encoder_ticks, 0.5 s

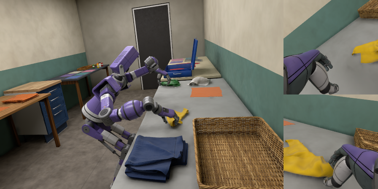R joints 71 68 -17 89 -91 64 -172, 582 -382 45, 5 41 -91, 100 5 8, 45, tips 15 17 124, 21 77 125, 4 77 126, -13 77 121. L joints 141 31 -73 115 73 -102 79, 507 44 193, 1 0 -100, -100 0 -1, 49, tips 15 -14 124, 21 -79 125, 4 -79 125, -12 -79 122. Torso joints 251. Base. Camera 711 -1601 608, -23 93 -28, 97 21 -12
2853,2818,1860,3055,1017,2781,91,45,15,17,124,21,77,125,4,77,126,-13,77,121,3649,2404,1223,3355,2884,883,2942,49,15,-14,124,21,-79,125,4,-79,125,-12,-79,122,251,0,0,2048

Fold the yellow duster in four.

3022,2810,1777,3108,850,2915,203,52,15,13,124,21,79,125,4,79,126,-13,80,121,3649,2404,1223,3355,2884,883,2941,49,15,-14,124,21,-78,125,4,-78,125,-12,-79,122,251,0,0,2048
